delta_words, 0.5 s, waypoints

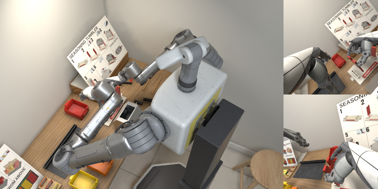R -224 1299 968, -34 58 -74, -85 15 51, 30, tips 13 17 134, 17 77 135, 7 49 68, -11 46 60. L -254 1216 874, 0 100 0, 78 0 -63, 104, tips 9 10 133, 25 -112 135, 6 -113 135, -11 -113 131. Base. Camera 1499, 0 80 60, 100 0 0

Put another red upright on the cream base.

R left 23 down 41 near 25 tipnear 3 ccw 5 tipleft 7 close 15t501519497i502482496m500500500r500499501 L right 0
